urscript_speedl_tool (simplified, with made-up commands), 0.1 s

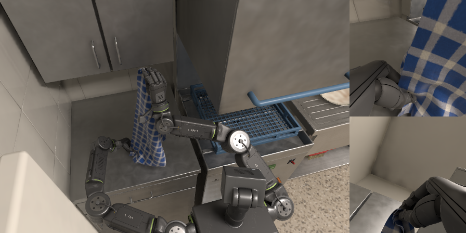R -111 543 668, -45 -45 77, 30 -89 -35, 0, tips 12 35 104, 18 43 106, 4 42 105, -11 38 102, -23 39 92. L -227 1079 689, 64 74 -20, -10 -17 -98, 0, tips 13 -37 104, 18 -42 105, 4 -38 105, -11 -38 102, -23 -40 92. Camera 1188, -1 76 65, 100 1 0

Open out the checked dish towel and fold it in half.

right: speedl(in_tool([-0.015, -0.035, -0.039, 0.12, 0.04, 0.01]), a=5)
right: rq_move(255)
right: set_thumb([0.000, 0.000, 0.000])
right: set_index([0.000, 0.000, 0.000])
right: set_middle([0.000, 0.000, 0.000])
right: set_ring([0.000, 0.000, 0.000])
right: set_little([0.000, 0.000, 0.000])
left: speedl(in_tool([0.027, 0.065, -0.151, 0.30, -0.51, 0.11]), a=5)
left: rq_move(255)
left: set_thumb([0.000, 0.000, 0.000])
left: set_index([0.000, 0.000, 0.000])
left: set_middle([0.000, 0.000, 0.000])
left: set_ring([0.000, 0.000, 0.000])
left: set_little([0.000, 0.000, 0.000])
